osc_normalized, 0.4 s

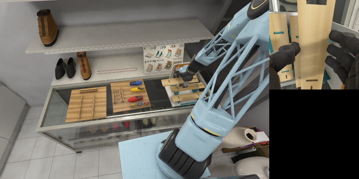R 579 -299 1116, 32 -1 -95, 95 -4 32, 52, tips 0 -39 176, 30 36 178, 0 36 178, -30 36 178. Base. Head -12 53. Camera 12 187 1870, 59 -12 -80, -20 -98 0

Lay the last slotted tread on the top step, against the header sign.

[0.122, -0.355, -0.057, -0.002, -0.018, 0.002, 0.51, 0.000, 0.000, 0.000, 0.000, 0.000, 0.000, 0.000, 0.000, 0.000, 0.000, 0.000, 0.000, 0.000, 0.000, 0.000, 0.000, 0.000]
